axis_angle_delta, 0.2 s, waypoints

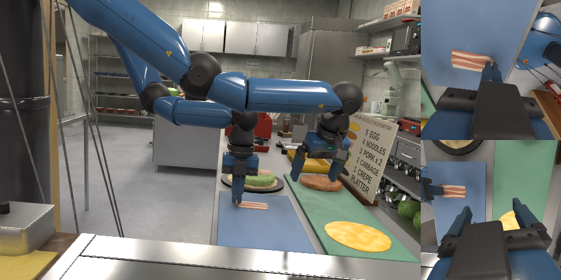R 686 -162 126, -4 40 -91, 99 12 1, 94. L 502 -106 33, 0 0 -100, -100 9 0, 3. Base. Camera 371 -966 373, 5 98 -21, 100 -4 7

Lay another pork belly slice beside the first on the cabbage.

right position: 0.0 0.0 0.0
left position: 0.8 -0.1 2.7; gripper: 0.0
base: 0.0 0.0 0.0
